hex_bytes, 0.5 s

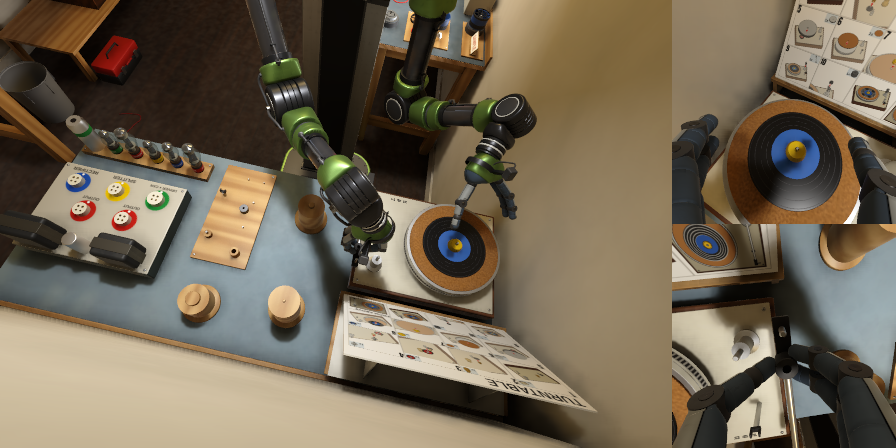R 121 718 255, -9 100 -2, -97 -8 22, 11, tips 0 -15 144, 12 13 146, -12 13 146. L 413 652 317, 17 64 -75, -97 0 -23, 126, tips 0 74 146, 12 -72 147, -12 -73 147. Base. Camera 889, 8 91 40, 100 -9 0

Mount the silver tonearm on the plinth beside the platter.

7E862D89D7F37EC802FFB8008008008008008008008008008007FC80280080080000B800800800800800800800800800800800800
